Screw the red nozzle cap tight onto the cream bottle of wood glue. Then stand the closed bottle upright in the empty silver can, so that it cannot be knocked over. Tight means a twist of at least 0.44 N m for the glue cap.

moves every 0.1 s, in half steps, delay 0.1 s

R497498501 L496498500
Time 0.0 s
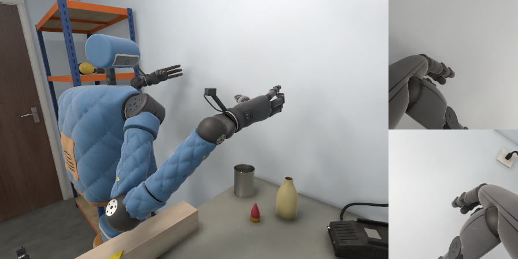C516 R546524412529483594594488469096t517487622i529606624m506607625r482607621e451588367 L470504553576486437439517423096t517513622i529394624m506393625r482393621e401591576

hold
R496496500r501490501
Rr504458495
Rr505436468
Rr504447448
Rr501474453
hold
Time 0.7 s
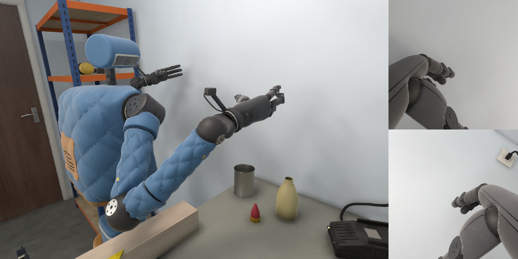C516 R546524412529483594594488469096t517487622i529606624m506607625r487541583e451588367 L470504553576486437439517423096t517513622i529394624m506393625r482393621e401591576

Rr500500492
Rr500500497
R496510500482500495500t500506502i499494501m500494500
R492532497454500490500t500511502i499489501m500488500
R489550495433498483500t500512502i499489501m500488500
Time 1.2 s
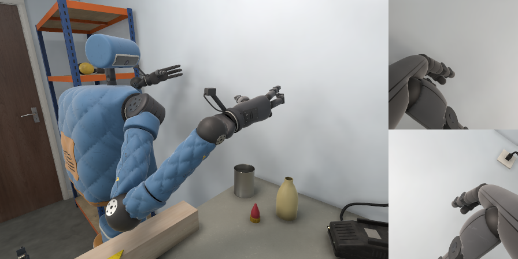C516 R545527412529492595594482470096t517489623i529602624m506604625r487540567e451588367 L470504553576486437439517423096t517513622i529394624m506393625r482393621e401591576

R488562497418496480500t500511500i499488500m500488500
R487568499410492477500t500510500i499488500m500488500 L497498501
R487570499408486476500t500509500i499489500m500488500
R487572501409480475500t500511500i499490500m500489500e501468477
R488574504411474476500t500509500i500495500m500495500
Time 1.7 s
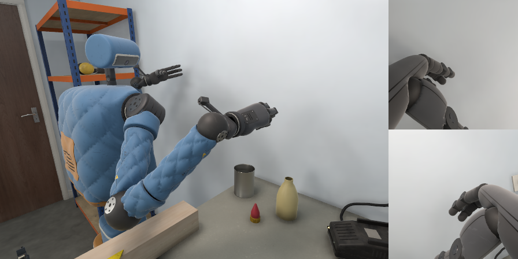C516 R543548410527558577587452506061t517507624i527584625m506584625r487540567e451582363 L470504553576486437439517423096t517513622i529394624m506393625r482393621e401591576

R485574505413468477500t500499500i500499500m500499500
R485576505414462478500t500510499i500494499m500493499r500500498
R487586506420458479500t500500499i500499500m500498500r500500499
R488596504427458481500t500506499i500496499m500496499e509500501
R487596501438460486500t500498500i500502500m500502500r500500501e503512507
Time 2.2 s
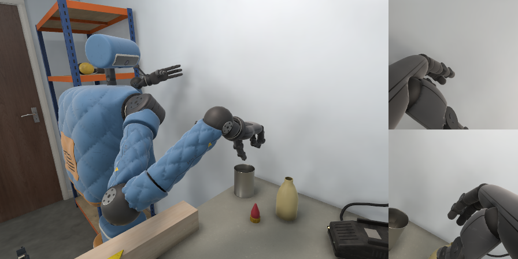C516 R540572410527594522564465569045t517516623i526577624m506577624r487540566e453577360 L470504553576486437439517423096t517513622i529394624m506393625r482393621e401591576

R489590502452466490500
R492582502462472492500
R492568502470478495500
R493544500481486497500
hold
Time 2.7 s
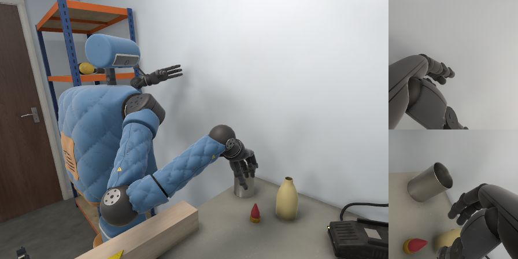C516 R538595409533594493539493592048t517514624i526579624m506579624r487540567e451578360 L470504553576486437439517423096t517513622i529394624m506393625r482393621e401591576

hold
R497496501
hold
hold
R497494501
hold
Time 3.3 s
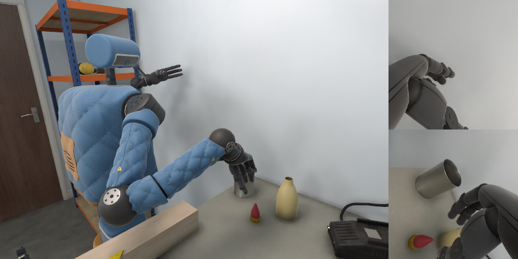C516 R538596409533594492538495592048t517514624i526579624m506579624r487540567e451578360 L470504553576486437439517423096t517513622i529394624m506393625r482393621e401591576

hold
R497498501502500501500
R504508500503500509500
R517518499505500518500
R524528499505500525500
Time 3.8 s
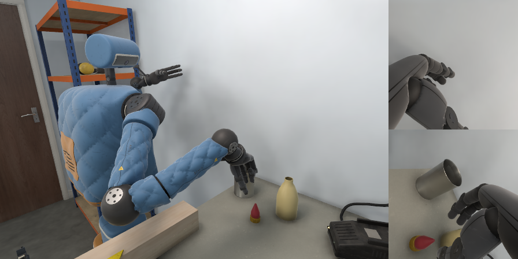C516 R540598409527596494539495592048t517514624i526579624m506579624r487540567e455577359 L470504553576486437439517423096t517513622i529394624m506393625r482393621e401591576

R527538499506500528500
R527552499508500529500
R524562499508500529500
R516566501504500519500
R509566501502500508500
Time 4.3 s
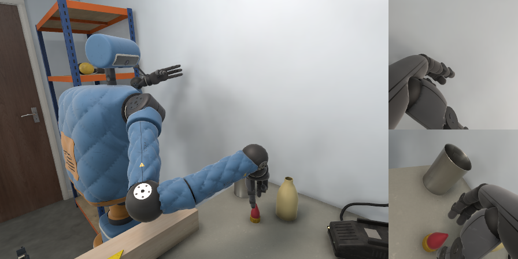C516 R546614409501600500539500592048t517514624i526579624m506579624r487540567e468576360 L470504553576486437439517423096t517513622i529394624m506393625r482393621e401591576

R500558500501500503500
R498548499
R497538501
R497530501
R498514499
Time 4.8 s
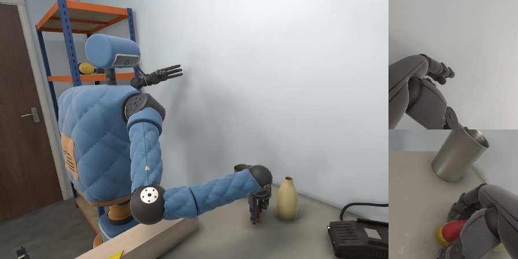C516 R546628409500600500539500592048t517514624i526579624m506579624r487540567e468579362 L470504553576486437439517423096t517513622i529394624m506393625r482393621e401591576

hold
R497496501
Rt500503500i500497500m500498500
Rt500509500i499492500m500492500
Rt500512500i499489500m500489500
Rt500511500i499490500m500489500
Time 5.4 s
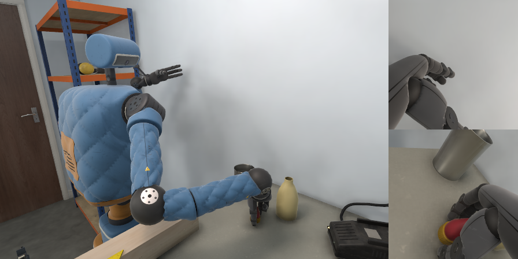C516 R547628409500600500539500592035t517521624i526572624m506572624r487540567e468580362 L470504553576486437439517423096t517513622i529394624m506393625r482393621e401591576

Rt501509498i500496499m500496499r500500499
Rt502523493i499490497m500492496r500500497
Rt504537484i499483494m500485493
Rt504537484i498480494m500483493r500500497
Rt505538483i498477493m500481493r500500497
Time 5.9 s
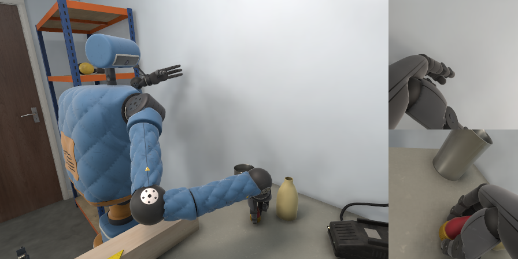C516 R546628409500600500539500592025t516528622i526570624m506569623r487540564e468580362 L470504553576486437439517423096t517513622i529394624m506393625r482393621e401591576

Rt506536484m500480492r500500497
Rt506534485i498479493m500481492r500500497
Rt507532487i498482494m500483493r500500497
Rt506528490i499485496m500486495
R497492501t505523492i499487497m500488496r500501497
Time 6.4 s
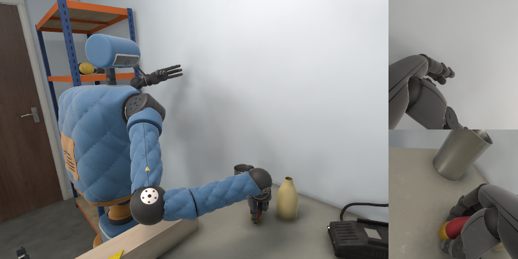C516 R546628409500600500539500592025t516527623i526569624m506568624r487540559e468580362 L470504553576486437439517423096t517513622i529394624m506393625r482393621e401591576

R500466500500498500500t504522493m500489496
R503436499500494500500t504520494i499487497m500490497
R512416503500484500500t503519495i499488497r500501499e538464486
R521406504500474500500m500491497r500502499
R532404506500464500500
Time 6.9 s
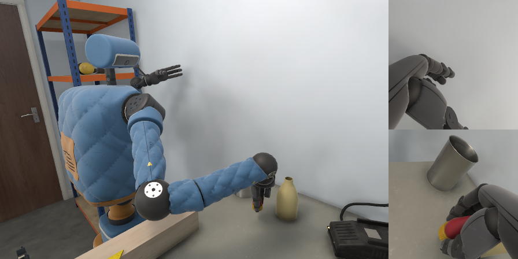C516 R550612410500600500528500596026t517526623i526569625m506568624r487542557e475573360 L470504553576486437439517423096t517513622i529394624m506393625r482393621e401591576

R541404507500456500500t503520494
R543404507500450500500
R545410508500448500500t503521494i499488497m500491497
R547426509500448500500
R547444509500446500500t503522493i499487496
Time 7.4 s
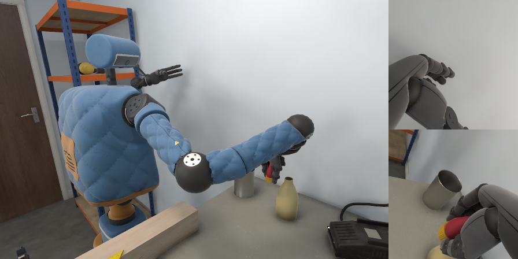C516 R562588412500600500482500598026t517526623i526569625m506568624r486543556e501556365 L470504553576486437439517423096t517513622i529394624m506393625r482393621e401591576

R542466508500448500500
R541482507498452499500
R536492504498458499500m500490497
R530498505498464499500t503523492m500490496
R524504504499472497500i499487496
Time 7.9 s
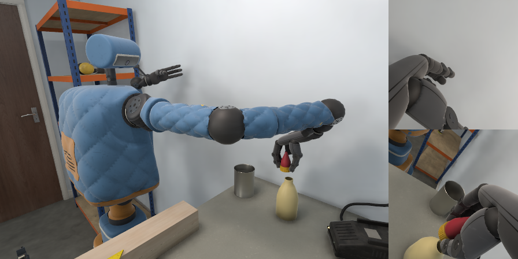C516 R574584413499600500442500581025t517526623i526569624m506568624r486543556e519532378 L470504553576486437439517423096t517513622i529394624m506393625r482393621e401591576

R519506503499478497500
R509504501501486498500
R499498502t503525492i499486496m500489496
Rt503526491i499485496
hold
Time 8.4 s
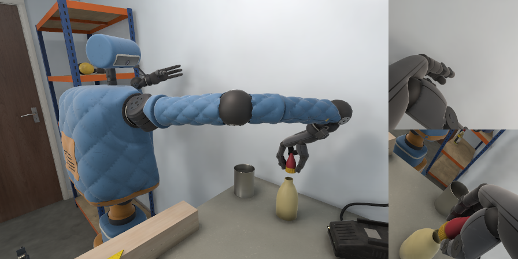C516 R577585414500600501433500575025t517526623i526569624m506568624r486543556e523528384 L470504553576486437439517423096t517513622i529394624m506393625r482393621e401591576

Ri499486496
hold
Rt504525492
hold
R494496498
hold
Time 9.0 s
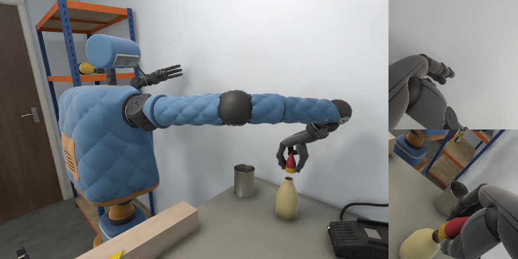C516 R577585414501600500433500575025t517526623i526569624m506568624r486543556e523528384 L470504553576486437439517423096t517513622i529394624m506393625r482393621e401591576

hold
Rt503524492m500490496
R496498500
R496504500
R496508500
R494508501
R493506500
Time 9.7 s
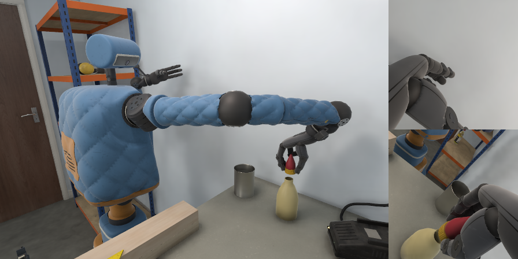C516 R576587414500600500433500575025t517526623i526569624m506568624r486543556e523528384 L470504553576486437439517423096t517513622i529394624m506393625r482393621e401591576

R494506498
R496506500500500500500
R496508500
R496508500
R496508500
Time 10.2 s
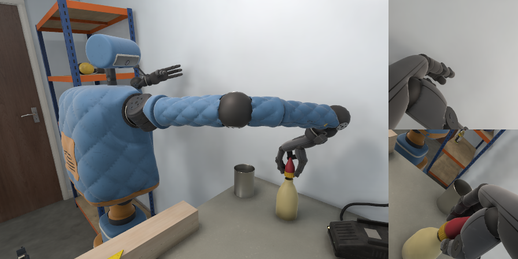C516 R576590414500600500433500575025t517526623i526569624m506568624r486543556e523529384 L470504553576486437439517423096t517513622i529394624m506393625r482393621e401591576

R496506500
R494506501
R494508501
R496508500
R497506501
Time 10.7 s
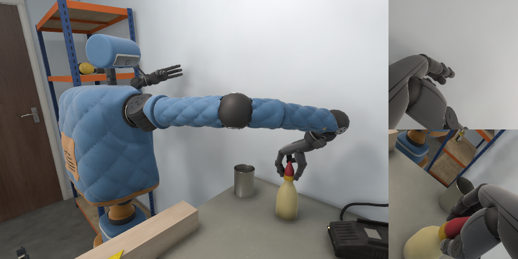C516 R576593414500600500433500575025t517526623i526569624m506568624r486543556e523530384 L470504553576486437439517423096t517513622i529394624m506393625r482393621e401591576

R497506501
R496506500
R496508500
R496506500
R496496500
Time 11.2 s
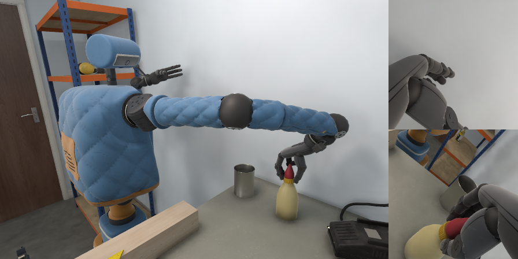C516 R576595414500600501433500575025t517526623i525568624m506567623r486543556e523530385 L470504553576486437439517423096t517513622i529394624m506393625r482393621e401591576

hold
hold
hold
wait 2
R497498501
R496500500500504500500
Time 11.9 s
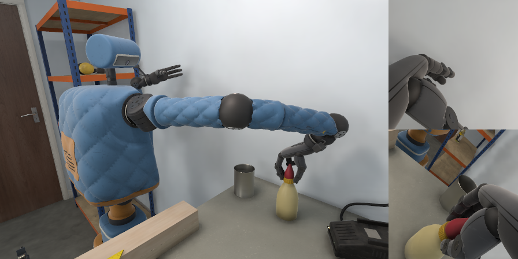C516 R576595414500600500433500575025t517526623i525568624m506567623r486543556e523530384 L470504553576486437439517423096t517513622i529394624m506393625r482393621e401591576

R496502500500526500500t503526492
R497502498500554500500
R495504497500576500500
R494506498500590500500
R494506501500598500500e419602438
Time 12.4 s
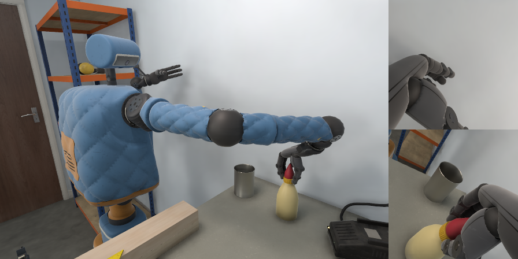C516 R575595414500600500480500598025t515526623i525568624m506568623r486543556e511544371 L470504553576486437439517423096t517513622i529394624m506393625r482393621e401591576

R496506500500602500500t506526491i499486496m500489496
R496504500500600500500
R497504501500594500500
R496504500500590500500
R496504500500588500500e460538491
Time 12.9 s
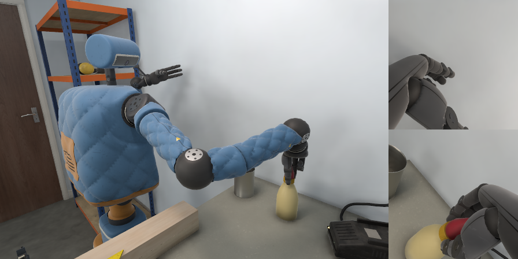C516 R575595414500600500565500576025t516526623i525568624m506568623r486543556e494559361 L470504553576486437439517423096t517513622i529394624m506393625r482393621e401591576

R497504501501588498500
R497504501501588498500
R496504502500586500500
R497504501502588501500
R497504501502592501500
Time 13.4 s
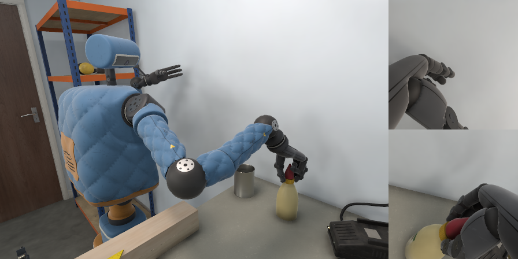C516 R575595414500600501600500505025t516526623i525568624m506568623r486543556e492563362 L470504553576486437439517423096t517513622i529394624m506393625r482393621e402591576

R497504501499596502500
R498506503499600502500
R498506503500600500500t505527491e582418539
R498506499500588500500
R499504494497570501500
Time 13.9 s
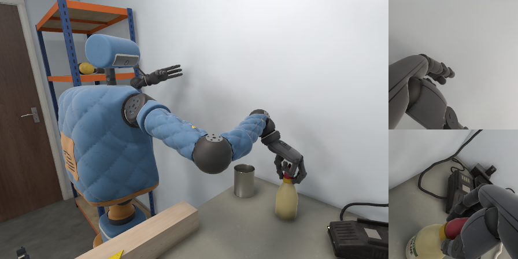C516 R576595415501600501567500426025t516526623i525568624m506568623r486543556e510547370 L470504553576486437439517423096t517513622i529394624m506393625r482393621e401591575

R497504493499540502500
R497504493499514502500
hold
R494504494500502500500
R495504497
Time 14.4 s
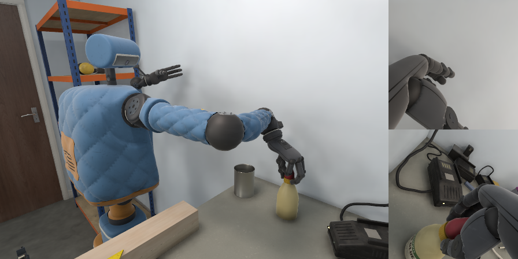C516 R576595415501600500553500415025t517526623i525568624m506567623r486543556e515540373 L470504553576486437439517423096t517513622i529394624m506393625r482393621e401591576

hold
R495502497499498502500 L500500496t500498501i500502501m500503500r500503500
R495488497499482502500 L516516475502506504500t500496501i500504501m500505500r500505500
R497470498499464502500 L533534450504510505500m500505500r500505500
R498448499500450500500 L543546433506514506500t500496501i499505501m500505500r500505500e507520474
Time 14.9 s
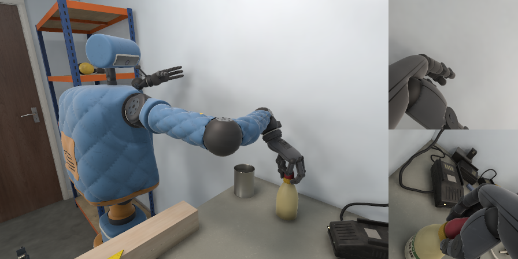C516 R576593414500600500564500423025t517526623i526569624m506568623r486543556e511546371 L474508547574489433435516426095t517509623i529398625m506397625r482398621e403593573

R497436501500440500500e464550479 L551552426506516509500t500494501i500502500m500501500e499512487
R496428502500434500500t503526491m500490497e466540483 L553558425506516509500t500488502i500505501m500502500e503510485
R497426501500430500500e473532487 L554560423506516509500t500497501i500501500e503506492
R498428499500428500500e479524491 L554562423506516509500t500502500m500502500e510502492
R497428501500428500500 L554560423506516509500t500505499m500501500e513494499
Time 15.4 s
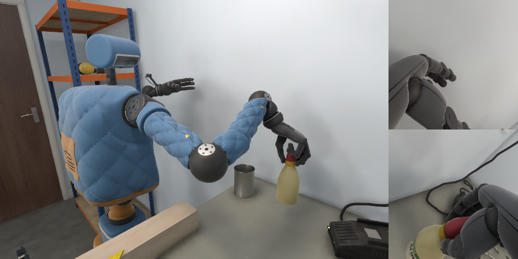C516 R576576414499600500597501475025t517527623i526569624m506568624r486543556e503557367 L490525526563499423424515437085t517503624i528402625m506400625r483401621e404595569

R492432505500430500500t504525492 L554562423506516509500e518488502
R487436508500430500500 L553564425508516510500e522484502
R476446518500428500500 L553564425508516510500e528490490
R464456529500428500500 L553564425506516509500e535496475
R447472545500428500500 L552564424506516509500e537500469
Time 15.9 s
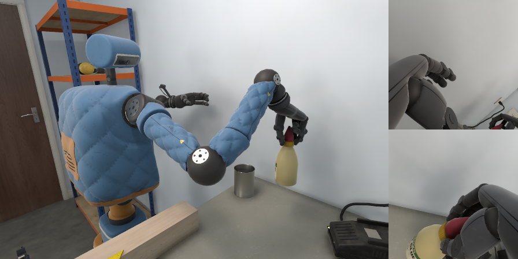C516 R571561418499600500591501542025t517526623i526569624m506568624r486543556e503558367 L505543504550509414414511451088t517505624i528401625m506401625r483401621e411593566

R431484558500428500500 L552566427506516509500e540496468
R422492566500428500500t503524492i499486496 L551566428506514509500e540492468
R419496569502428501500 L553568429506514509500
R419496569502430501500 L554568428506514509500
R423498567501430503500 L552568427506514509500e554462483
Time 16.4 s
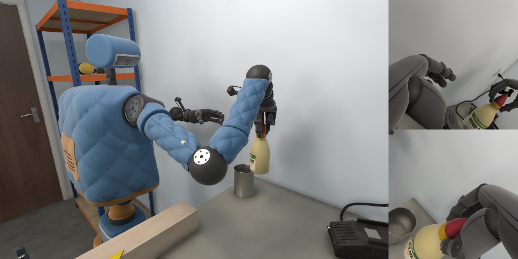C516 R552559436500600500544500590025t517526623i526569624m506568624r486543556e504558368 L520563483536518408407506465088t517505624i528401625m506401625r483401621e421591557

R434498562499428502500 L549564432506514509500e562438500
R446498558500428500500 L546562439506512509500e564428496
R458500554501430503500 L542556446506510506500e559434483
R467500548501430503500 L536546452504510505500e550446470
R475500543502432501500 L528536461504508505500
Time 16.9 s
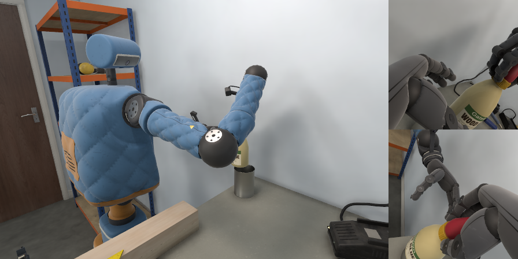C516 R539560451500600499478501597025t517526623i526569624m506568624r486543556e512544371 L532581466523524406403501477088t517505624i528401625m506401625r483401621e437575554

R479500539502436501500 L521526471502506504500
R484500535500442500500 L511512486
R489498528500450500500 L502500497502500501500
R490498522502460501500
R492498516502470501500 L496496500
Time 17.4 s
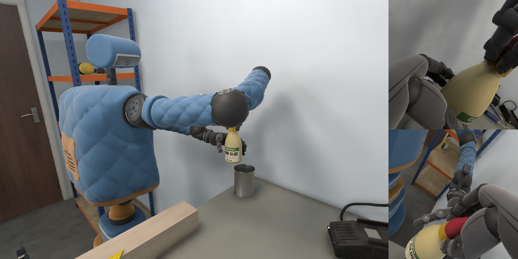C516 R536561460499600500433500574025t517526623i526569624m506568624r486543556e519523380 L535585462519526405402500480088t517505624i528401625m506401625r483401621e441571550

R495496508500482500500
hold
hold
hold
hold
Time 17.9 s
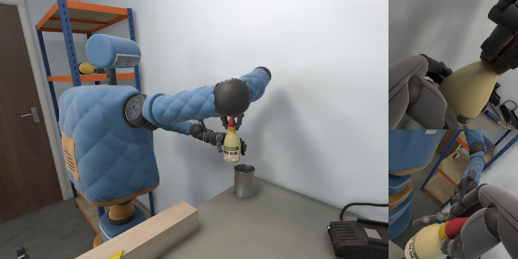C516 R536561461499600500427500568025t517526623i526569624m506568624r486543556e520520382 L535585462519526405402500480088t517505624i528401625m506401625r483401621e441571550

hold
L493494500
L492494502
hold
hold
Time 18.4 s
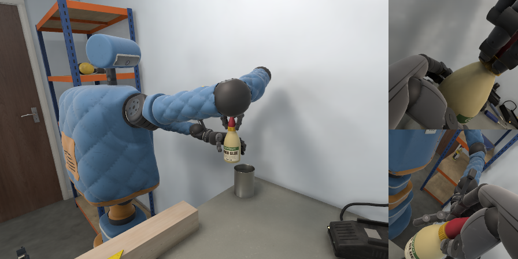C516 R536561461499600500427500568025t517526623i526569624m506568624r486543556e520520382 L535585462520526405402500480088t517505624i528401625m506401625r483401621e441571550

hold
Rt504528490i499484495m500488495 L498496496t500496500i500503500m500504500r500504500
Rt505537484i498479493m500483493 L499496494t500495500i500504500m500505500r500505500
Rt505538483i498478493 Li500504500m500505500r500505500
Rt506540482i498476492m500481492 L497498498t500496500i500504500m500505500r500505500
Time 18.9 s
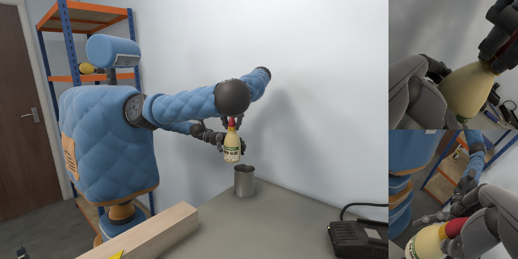C516 R536561461499600500427500568025t517527623i525568624m506568624r486543556e520520382 L535585461519526405402500480079t517501624i528405625m506405625r483405621e441571549

Lt500496500i500504500m500505500r500505500
L496496500t500496500i500504500m500505500r500505500
Ri498477492 Lt500496500i500504500m500505500r500505500
Lt500496500i500504500m500505500r500505500
Lt500496500i500504500m500505500r500505500
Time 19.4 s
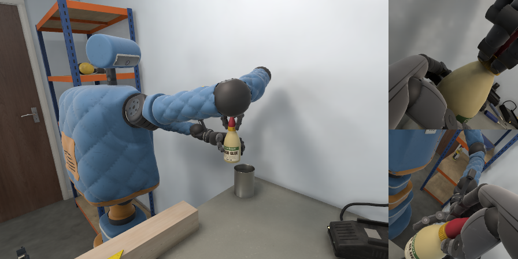C516 R536561461499600500427500568024t516527623i525568624m506567624r486543556e520520382 L535585461519526405402500480067t517496624i527411625m506412625r484412621e441571549

Lt500496500i500504500m500505500r500505500
Lt500501500i500504500m500499500r500499500
Li500504500m500499500r500499500
Lt500492500i500503500m500502500r500501500
Lt501473498i499512499m500509499r500503500
R497496501501504498500 Lt502457492i498521498m500513498r500506500
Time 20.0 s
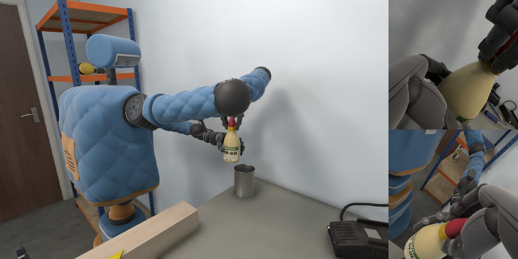C516 R536561461499600500427499568024t516527623i525568624m506567624r486543556e520520382 L535585461519526405402500480064t517494624i527414625m506414625r484413621e441571549

R496496500500522500500 Lt503455489i498524496m500514497r500507500
R496496500498542499500 Lt504455489i498526496m500516497
R497496498498562499500 Li498527496m500517497
R497494498498576499500
R496496500498582499500
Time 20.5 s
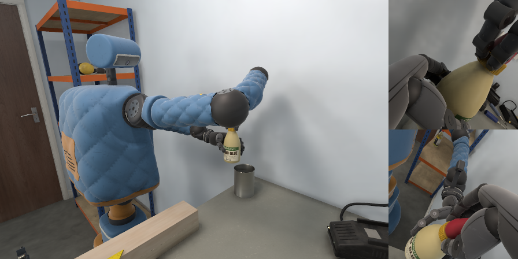C516 R536561461499600499457500590024t516527623i525568624m506567624r486543556e516533375 L535585461519526405402500480060t516491624i527415625m506414625r484413621e441571549

R496496500498582499500
R496496500500582500500e480550483
R496496500500584500500
R496496500498584499500
R496494500498580499500
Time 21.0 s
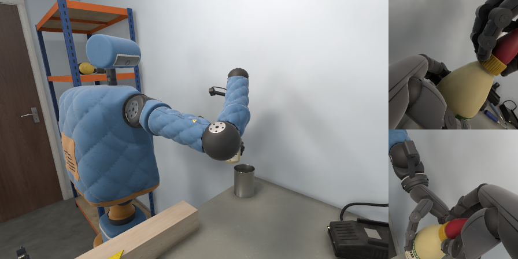C516 R535561461499600500533501594024t516527623i525568624m506567624r486543556e511545371 L535585461519526405402500480060t516491624i527415625m506414625r484413621e441571549

R497494501498568499500
R497496501500550500500t511541481
R497496501500528500500
hold
hold
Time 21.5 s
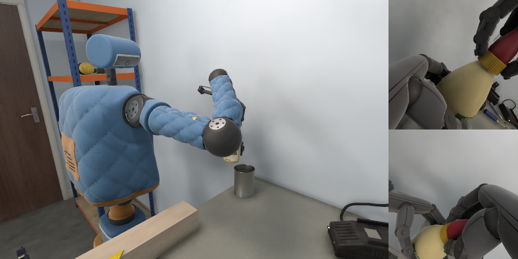C516 R535561461499600500571500570024t511527623i525566624m506568624r486543556e513542371 L535585461518526405402499481060t517490624i527415625m506414625r484413621e442570550

R498494499498510499500t515541481
R498494499498518499500
R497496501500526500500
R497496501500530500500t516542480m500480491
R497496498497526501500
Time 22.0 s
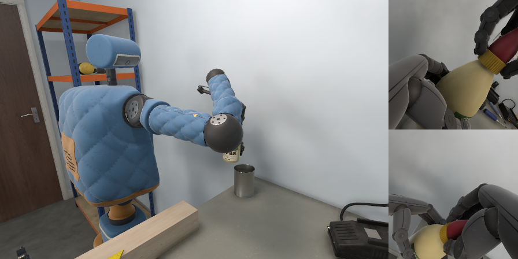C516 R535561461500600500580500560024t512526623i525566624m506568624r486543556e514538373 L535585461518526405402499481058t517490624i527415625m506415625r484413621e442569550

R498496499497522501500
R498496499500514500500 Lt505458489r500508499
hold
Rt517542480
hold
